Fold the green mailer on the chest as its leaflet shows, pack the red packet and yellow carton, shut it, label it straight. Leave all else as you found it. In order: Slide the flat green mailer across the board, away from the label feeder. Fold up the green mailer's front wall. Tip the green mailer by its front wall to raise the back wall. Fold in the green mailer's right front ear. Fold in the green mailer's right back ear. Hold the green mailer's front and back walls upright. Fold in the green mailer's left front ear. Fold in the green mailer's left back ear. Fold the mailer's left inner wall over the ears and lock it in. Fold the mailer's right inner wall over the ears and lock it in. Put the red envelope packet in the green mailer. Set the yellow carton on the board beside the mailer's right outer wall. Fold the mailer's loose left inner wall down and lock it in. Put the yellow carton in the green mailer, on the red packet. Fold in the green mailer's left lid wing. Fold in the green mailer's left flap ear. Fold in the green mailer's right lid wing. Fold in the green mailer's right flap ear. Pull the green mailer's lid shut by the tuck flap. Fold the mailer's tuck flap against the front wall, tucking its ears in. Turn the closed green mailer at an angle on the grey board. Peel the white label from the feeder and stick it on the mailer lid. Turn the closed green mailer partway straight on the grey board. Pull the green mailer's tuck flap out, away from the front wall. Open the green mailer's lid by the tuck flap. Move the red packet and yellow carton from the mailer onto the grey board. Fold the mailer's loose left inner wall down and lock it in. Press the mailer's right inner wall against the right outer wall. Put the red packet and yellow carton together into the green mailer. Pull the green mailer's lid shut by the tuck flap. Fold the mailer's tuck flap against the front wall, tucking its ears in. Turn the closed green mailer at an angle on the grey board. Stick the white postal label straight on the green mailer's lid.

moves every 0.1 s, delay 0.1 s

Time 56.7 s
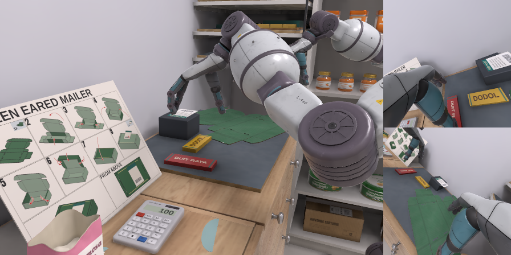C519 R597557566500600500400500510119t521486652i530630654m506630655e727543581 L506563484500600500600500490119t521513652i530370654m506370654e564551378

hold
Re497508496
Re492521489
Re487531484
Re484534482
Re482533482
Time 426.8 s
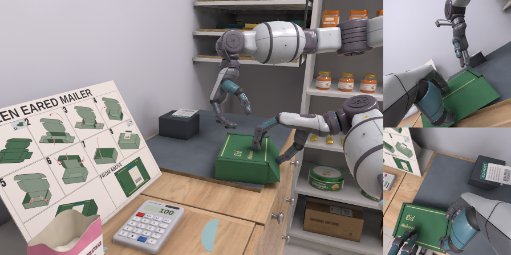C519 R538575495551564442431570517051t521522653i530594654m506594654e642515541 L558589463448585513582553480053t521478653i530406655m506405655e597579337

R490500495496487513500 L498508500500500502500t501501501
R489500495497487513500 L498508500m501507499
R490500495497487513500 L498508500501500502500
R490499495497487512500 L498508500501500502500m500507498
R490500494496487512500 L498509500e499499497
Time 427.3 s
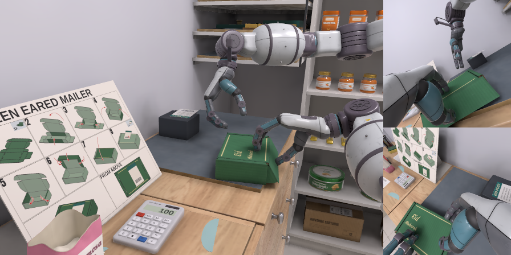C519 R533574493548572450415553495051t521522653i530594654m506594654e642518540 L558590463445583513580556481053t521478654i530406655m506405655e597580336

R490500494496488513500 L498509500500500502500m500507498
R491507491497490510500 L497509500500500503500
R495519484e497509494 L497509500501500505500
R497528477 L496510500502500506500t501501500
R498533475 L495510500502500506500
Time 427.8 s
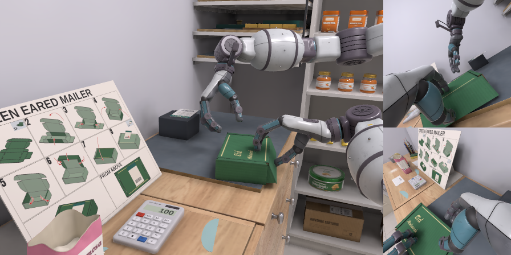C519 R530580486544577453410541481051t521522653i530594654m506594654e641523537 L558591463440578515576562482052t521478653i530406655m506406654e597580336

R501526480 L495509501501500505500m500507499
R507515488
R510504496 L496508503501500503500
R509502498 L494508509502500507500
R507503498m500499500 L491509512502500509500m501504500
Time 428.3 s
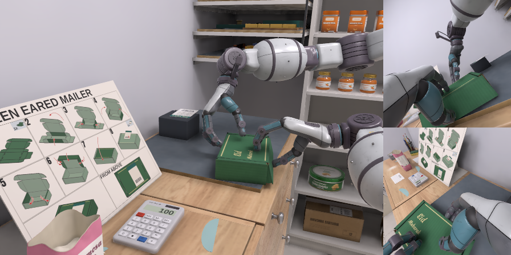C519 R532586481543577453410540482055t521522653i530599655m506596654e643527536 L557591464433572516570569483052t519479653i530406655m505408653e598580336

R505504498i500494500 L487507510502500507500e496498506
Ri500492500m500496500 L486506505t505497500m501503501
Ri500491500 L490505502501500501500t504495500i500502500m500501501
Ri501489500m500495500 Lt504490500i500504500
Ri501488499m501494499
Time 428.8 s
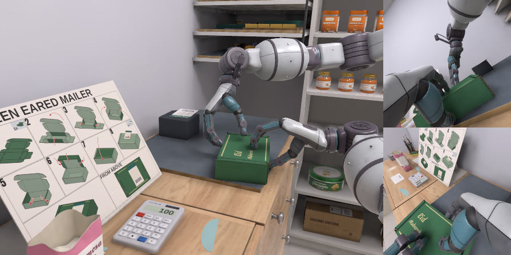C519 R532586481542577453410539483056t521522653i529600655m505597655e644527537 L555591467429568517566573484055t517484653i530408655m506409654e597580338

Ri501487499m501493499
Ri500486499 L491505501
Ri500486498m500493499
R501503499i500485498m500493499 L497502500
R495501500i500484498m500492499 L507497497
R493493501 L511488496m500501500
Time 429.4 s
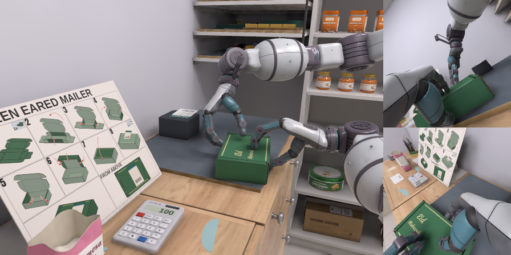C519 R531586481543577453410540483048t521522653i530591654m506590654e642527536 L556591467429568517566573484054t518482653i530409655m506408655e598580337

R495480501m500501500 L509476497e497498500
R499470500i500499500m500504500 L506469498t501500500i500497500m500497500e493494503
R501469500i500508501m500505500 L505469499e492495504
R500476500i500510501 L503478500
Ri500508501m500502501 L501490500
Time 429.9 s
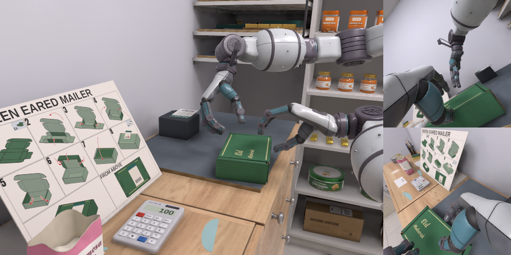C519 R530573481544577453410540482049t521522653i530590654m506594654e641521537 L560578466428567517565574484051t521477653i530407655m506406655e596579339

Ri500504501
hold
hold
R500500500 L501499499
R500500500 L502499499
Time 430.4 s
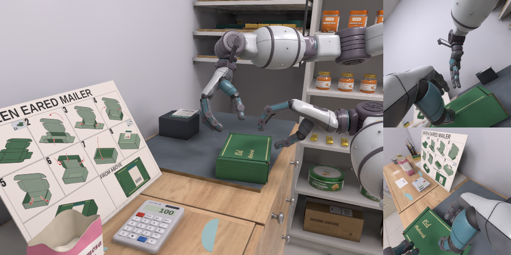C519 R530573481544577453410541482052t521522653i530594655m506595655e640521537 L560577466428567517565574485051t521478653i530406655m506406655e596579339

hold
R500500500
L500500500
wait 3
L501500499
hold
L501500499
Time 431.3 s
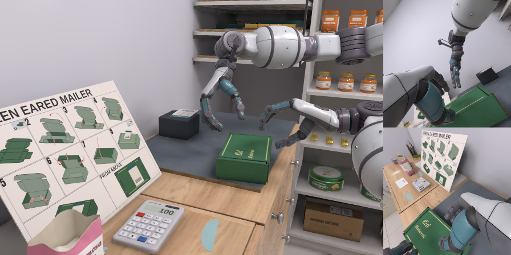C519 R530573481544576453411541482052t521522653i530594655m506595655e640521537 L560577465428567517566574485051t521478653i530406655m506406655e596579338

hold
hold
hold
R501499508501500505500 L497499501500500496500t500503500i500497500m500497500
R503498516501501511500 L494499502501501492500t500507500i500494500m500494500
R504498521501501514500 L493498502502502490500t500510500i500491500m500491500
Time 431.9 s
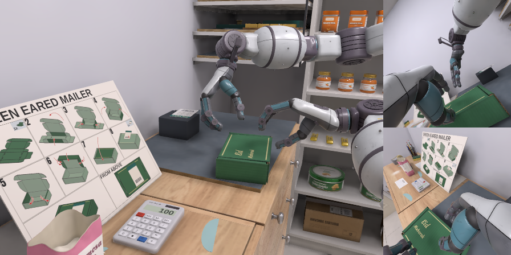C519 R530572484539580454408534482052t521522653i530594655m506595655e644522540 L559576465432571518569571485057t521480653i530404655m506403655e596579339

R505500520501501514500 L494499502501502490500t500511500i500489500m500490500
R504498519502501513500 L493499502501502489500t500511500i500489500m500489500
R504499520502501513500 L492498502502502489500t500511500i500489500m500489500e493495499
R503499520501501513500 L492499502502502489500t500511500i500489500m500489500
R504499520501502514500 L492498502501502490500t501511500i500489500m500489500
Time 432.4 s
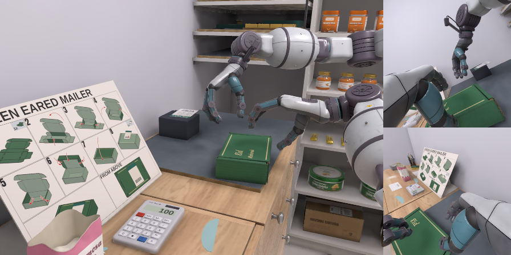C519 R531572494518588456402512485052t521522653i530594655m506595655e658525547 L556576467447582522581557484090t521497653i530386655m506386655e594577338

R504499519501502514500 L492499503501503490500t501512500i500489500m500489500
R504499520501501514500 L492498502502503490500t500511499i500491500m500489500
R504500519502501513500e526504509 L492499501502502489500t500510498i500490498m500489499
R504500519502501513500 L492499502501502489500t500510496i500490496m500489497
R504499519502501513500 L492499503501502490500t500511495i500488494m500489495
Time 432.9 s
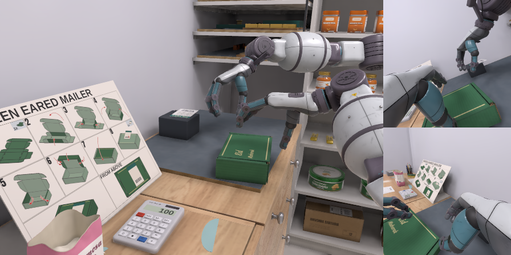C519 R531571504495591458401489487052t521522653i530594655m506595655e672528552 L553576468464590526589541481119t521514652i530369653m506369654e591576338

R504501520501501514500 L492499502502502490500t500512494i500493495m500489494
R504500520501501514500 L492499502502502489500t499511493i500487492m500489493
R504501520501501513500 L492499502501502489500t501511493i500487491m500490492
R503500519501501513500 L492499502501502490500t498507495i500490492e493494501
R503501519501501514500 L491500502502502490500t500504497i500495496m500496497e493494500
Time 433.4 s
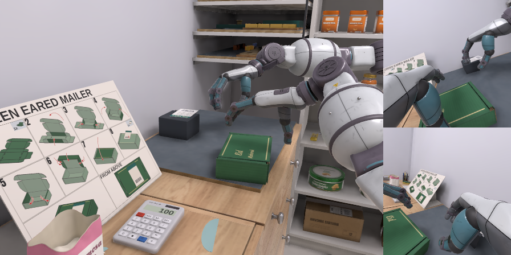C519 R532571515473588461407466488052t521522653i530594655m506595655e683533553 L550576469482594529594525478119t522531642i530354643m506353643e589574339

R503500519501502514500 L491500502502502490500
R503501519501502514500 L492500503501502489500
R503501519502501513500 L492499502501502489500
R504501519502501513500 L492499502502502490500
R503501519501501514500 L492499502502502490500
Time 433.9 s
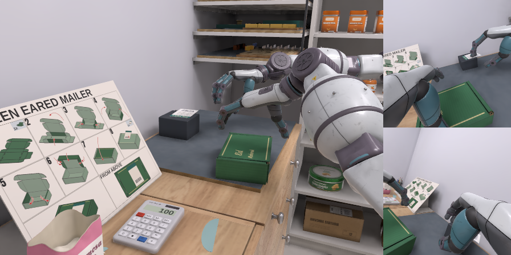C519 R533570525452580464417445489052t521522653i530594655m506595655e693541551 L546576471501595532597508475119t521531641i530352642m505352642e586572340

R503501519501501514500 L491500502501502490500
R502502518502501514500 L491500502501502489500
R501502520502501514500 L492502502501502490500
R499507525502501514500 L495511501501501494500
R497509531502500514500e488535468 L498520500
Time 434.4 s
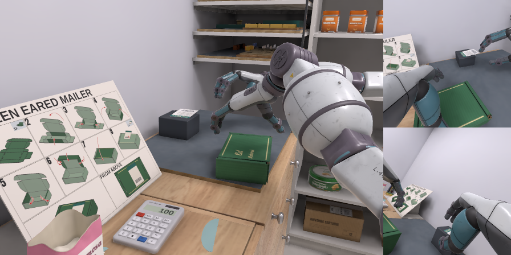C519 R533571536433567468433427489052t521522653i530594655m506595655e696558539 L543577472517593534596492472119t521531641i530352642m505351642e585570342

R496512534502500514500 L500527500
R495511535503500515500 L500527500e508506493
R494513534503500515500 L500527500e507505493
R494512532503500513500 L499525499t500498501i500503502m500501501
R496507520501500508500 L499515499t500495503i500506504m500505504
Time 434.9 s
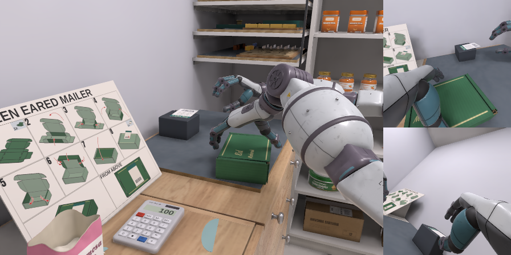C519 R531576554418549471453413485052t521522653i530594655m506595655e683570525 L543591472517593533596492472119t521531641i530352642m505352642e589574339

Lt500491506i500509507m500508507
R499500500 L500496499t500490506i500511507m500511507
Lt500497503i500512507m500511507
R500501500500500500500 L499497499t500507495i500506503m500511505
L499497499t500505496i500502501m500499499
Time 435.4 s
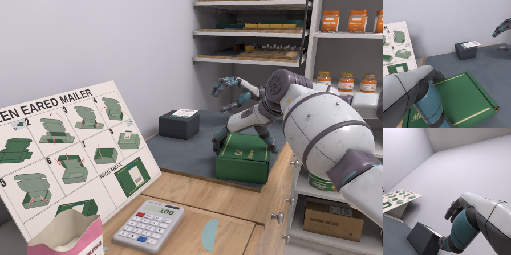C519 R530576556417547471456412485052t521522653i530594655m506595655e681570524 L543591471517593534596493472119t521527645i530364651m506365652e589574338

Lt501498499i499502500
Lt500493503i500506502m500500499
Lt500492503
Li500505502
L500500501500499499500t500495502i500506502m500503501
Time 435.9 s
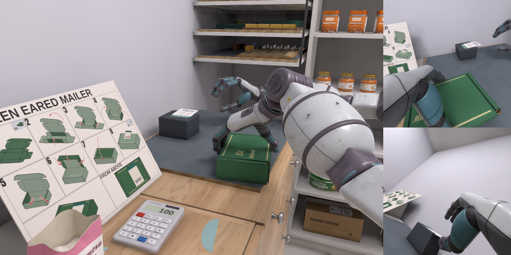C519 R530576556417547471456412485052t521522653i530594655m506595655e681570524 L543590471517593534596493472119t522523645i530366651m506365651e589574338

L500500507500492500500i499508503
L500500514500485500500
R500500500 L501500518500481500500
L501501519500479500500
L500501518500479500500
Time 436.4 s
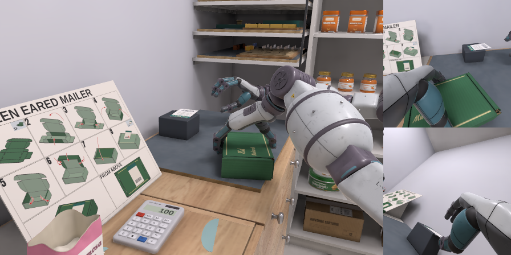C519 R530576556417547471456412485052t521522653i530594655m506595655e681570524 L542590477509592538600492496119t521524646i530366652m505366652e593578350

L500501518499479500500e509505538
L500500518499479500500e508503539
L500500519499479500500e509502541
L501500519500480500500e510501542
L501500519500480500500e510499542
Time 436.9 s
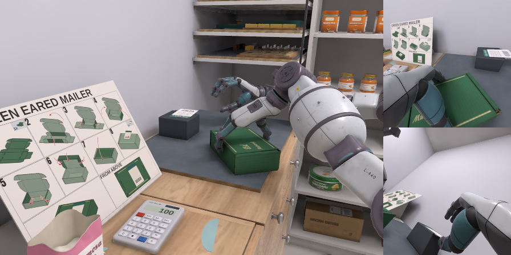C519 R530576556417547471456412485052t521522653i530594655m506595655e681570524 L541590486495592538595492531119t521524646i530366652m505366652e598580369

L500500519500479500500e510497543
L500500518499480500500t501497502i499506502m500501501
L500500512499487500500t500499500i500502500m500501500
L500501505t500500499i500499500m500500499
Lt500501499m500499499
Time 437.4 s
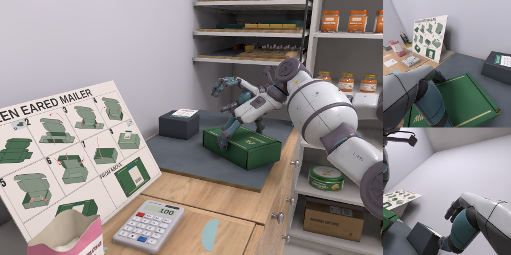C519 R530576556417547471456412485052t521522653i530594655m506595655e681570524 L541590493485592535584492554119t521524645i530365651m505366651e602578384

L500499500i500499499
L500488500t498501499i500500499m500498499
L500475501t499502499i500497498m500496498
L499466502t502506497i500492495m500492495
L500468501t500504498i500492495m500493496e490489509
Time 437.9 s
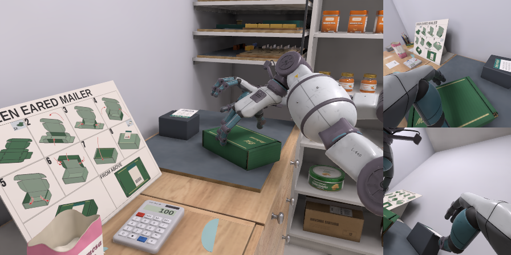C519 R530576556417547471456412485052t521522653i530594655m506595655e681570524 L541582493485592536584492554119t521528644i530361649m505361649e600576387

L500479500t500501499i500494496m500495497e491492505
Lt500498501
hold
Lm500499500
hold
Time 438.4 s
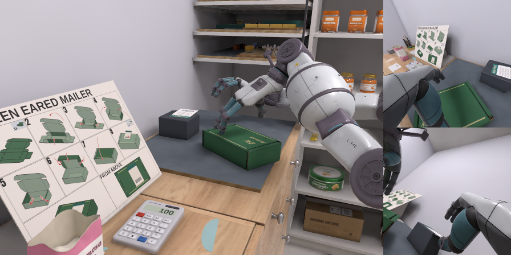C519 R530576556417547471456412485052t521522653i530594655m506595655e681570524 L541577493485592535584492554119t522528644i530356645m505356646e598574388

hold
Rt500499500i500502500m500499499
Rt500491502i498511502m500487494
Rt500479502i495523501m501470475
Rt500475500i493526499m502463451
Rt501475497i494523496m502475453
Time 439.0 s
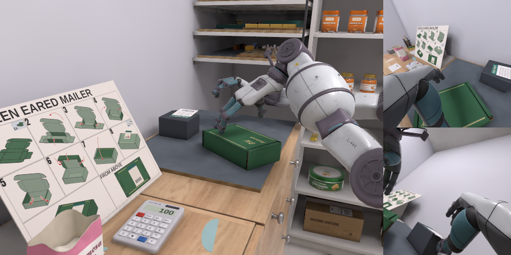C519 R530576556417547471456412485066t521503655i525615656m507563628e681570524 L541577493485592535584492554119t522528644i530355645m505355646e598574388

Ri496514497m501493470
Rt500490498m501498489
Rm500499493
Rm500499495
Rm500500496
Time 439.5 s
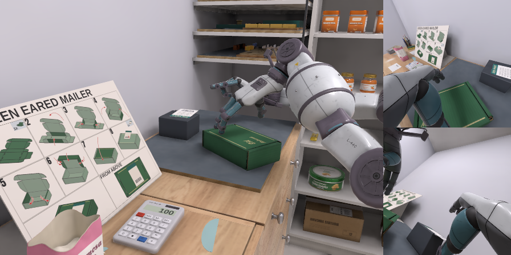C519 R530576556417547471456412485084t521486652i521627653m508554594e681570524 L541577493485592535584492554119t522528644i530355645m505355646e598574388

hold
R498501502t500503501i500496501 L499498498500504501500
R495502505500499500500t500506501i500493501 L496495495499511503500
R492502507500498500500t500509501i500491500 L493494492499516505500
R491501507501498500500t500511500i500493499 L493493491499518506500
R491502508501498500500t500511500i500494498 L493493490499519506500e485498465
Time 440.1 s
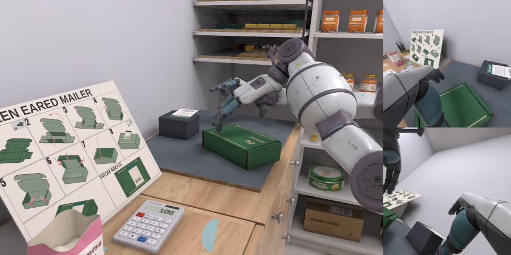C519 R528577558417547469456411484071t521494653i521616656m508554593e676568524 L539575491486592536591498540119t522528644i530355645m505355646e594574379

R492502509500498500500t500511500i500494499 L493492490500519506500e484496464
R492502509500498499500t500510500i500492500 L493492490500519506500
R492503508500498499500t500511500i500490500 L493493491499519505500
R491502509500498500500t500511500i500489500 L493492491499519505500
R491503508500498500500t500511500i500489500 L493492491500519506500
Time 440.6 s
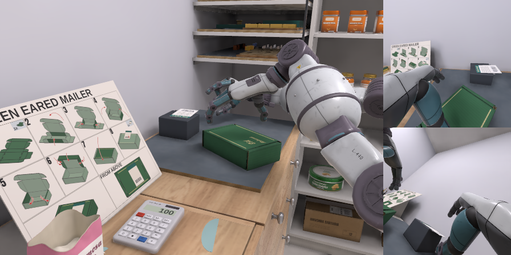C519 R524578562418547466457412482048t521511653i522604654m508554593e666562526 L536571487489592538599508508119t522528644i530355645m505355646e586572362

R491503508t500511500i500489500 L493493490500519506500e487490465
R492502508500498499500t500509500i501489500 L493493490500518505500e486488465
R492501509500498499500t500509500i501489500 L493491491500518505500
R491502509500498499500t500509500i500496500 L493493491499519505500
R491504509501498499500t500508500i500496500 L492493491499519506500
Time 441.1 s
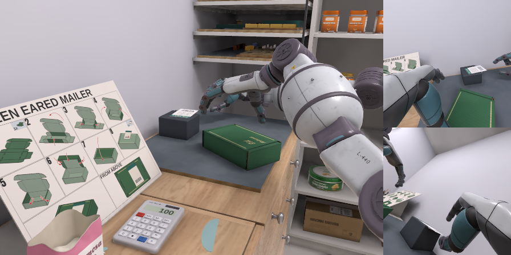C519 R519579566420547463458411481024t521526653i523587655m508554593e654553527 L533567482492592539595519476119t522528644i530355645m505355646e580566346

R491502509501498500500t500503500i500497500 L492492490500519506500
R493501506t500499500i500499500 L493493490500519505500t500496502i500505503m500504502
R495501501t500502499i500497499m500500499 L493495490499519505500t500492504i500509505m500508505
R497502499t500501500i500499500m500501500 L493496491499519505500t500490506i500512507m500510507e487478472
R498502499m501500500 L493496492500519505500t500491506i500511507m500511507e487477473
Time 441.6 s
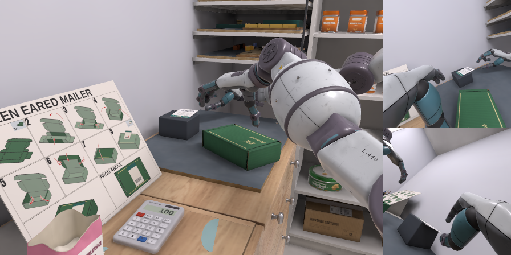C519 R516581568420547462458411480017t521531653i523584654m508554592e644543528 L529565477495592539580527446119t522523646i530362648m505361649e574557332

R498501498t500504500i500497500m500500499 L493496491500519505500t500494504i500511505m500511504
R498502498t501508498i501492498m500499496 L493498491499519505500t500494503i500511503m500512502
R498501498t500501500i500501500m499500501 L492497491499519505500t500493502i500509501m500511500
R498500498t500498501i500503501m500500502 L492496491500519505500t500491502i500508500m500511500
R498503498 L492497491500519505500t500490501i500508500m500511500
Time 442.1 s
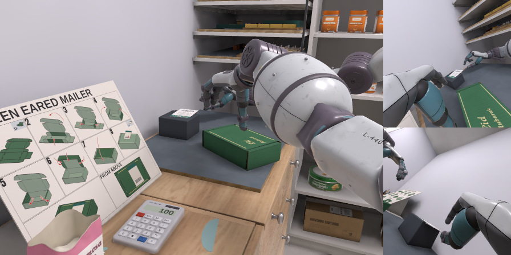C519 R515581567420547462458412479011t522536652i523581654m508554591e644543527 L526563473498593538555532423113t522512652i530379655m505378654e567545322

R498502498 L492497491499519505500t500490500i500509500m500511500
R498501498t500499500 L492496491499518505500t500490500i500510500m500511500
R498502497 L493497491499518505500t500490500i500511500m500511500
R498501498 L493498491499519505500t500489500i500511500m500511500
R498501498 L492496492499519505500t500488500i500511500m500511500e492487502
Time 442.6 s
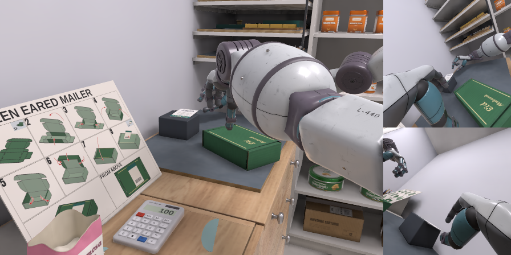C519 R514582566420547462458412479016t521533653i523584655m509554593e642542526 L523562468500593536524535409081t522496653i530394655m505396655e563535318

R498501498 L492496492499519505500t500488500i500511500m500511500e493490505
R498502497 L493496492499519506500t500489500i500511500m500511500
R498501498 L495498494499515504500t500489500i500510500m500505500
L497498497499508502500t500490500i500505500m500505500
Lt500501500i499500500m500501500
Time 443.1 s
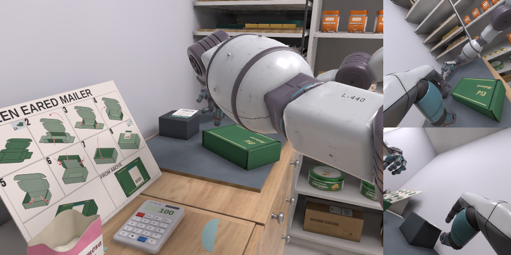C519 R513583565420547462458412480016t521532653i523584655m509554593e642542526 L519560464502594534493534406047t522478653i530411655m505410655e561533321

L500500500t500499500i500503500m500504500
Li500501500m500501500
Lt500495500i500502500
R498500498 Lt500495500
R489504488 Lt500498500i500501500
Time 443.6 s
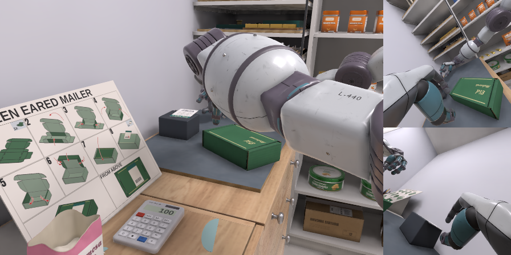C519 R513583565420547462458412479016t521532653i523584655m509554593e642542526 L519560464502594534492534406042t522475653i530413655m505413655e561532321

R480507478t500502500i500498500 Lt500495499i500504499m500502499
R480506478 Lt500498500i501500500m501500500
R486502485t500506499i500494499m500500498 Li500499500
R491501491t500501500i500499500m499500500e487487496 Lm500499500
R492500492t500504499i500497499m500500499e485484497
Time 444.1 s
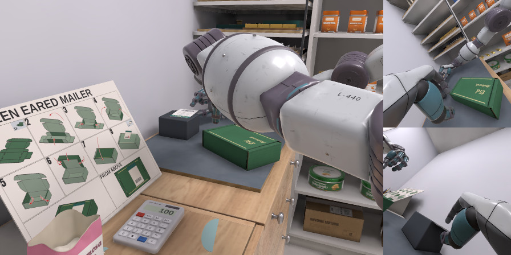C519 R505585556420547462458412479011t522536653i523580655m509554592e635541521 L519561464503594534492534406037t522471653i530414654m506413654e561532321

R494498495t500499500i500501500m500500501e489488498
R498503497500499499500e497499499
Re499501501
Rt500500501e500500501
Rt500504500i500497500e500499500
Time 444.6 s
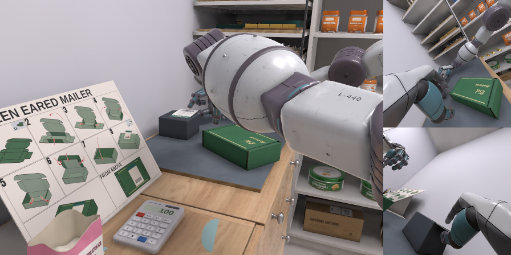C519 R503585555421547461458412479011t521536653i523580654m509554593e633538521 L519561464502594534492534406038t522471653i530413654m506413654e561532321

Rt500505500
Rt500506500
Ri500497500
Rt500504500i501497500
Rt500505500i501497501
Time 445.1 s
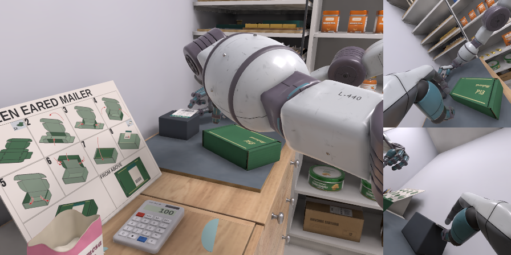C519 R504585555421547461458412479003t522542653i524577655m509554593e633537521 L519560464502594534492534406038t522471653i530413654m506413654e561532321

Ri500497501
Rt500504500i500496500
Rt499505500i500493500
Rt500505500i501493500
Rt500504500i501494500
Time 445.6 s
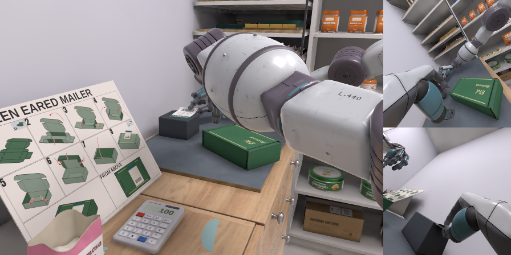C519 R504585555421547461458412479000t521549653i524570656m509554593e633537521 L519560464502594534492534406038t522471653i530413654m506413654e561532321

Rt501502499i501496499
Rt500506498i501493497m500500498
Rt501510496i502490496m500499496
hold
Ri502489496m500500496
